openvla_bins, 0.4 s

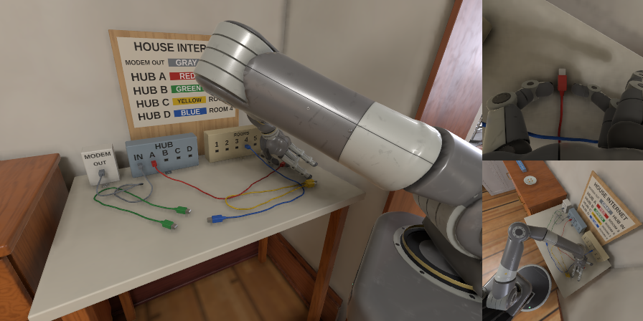R 169 18 911, 36 64 68, 78 19 -60, 30, tips 0 -28 157, 30 123 159, 0 26 160, -30 125 157. Base. Camera 1223, 1 -91 -42

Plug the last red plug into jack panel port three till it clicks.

128 128 128 128 128 128 24 128 136 128 128 128 128 128 120 128 128 128 128 128 128 128
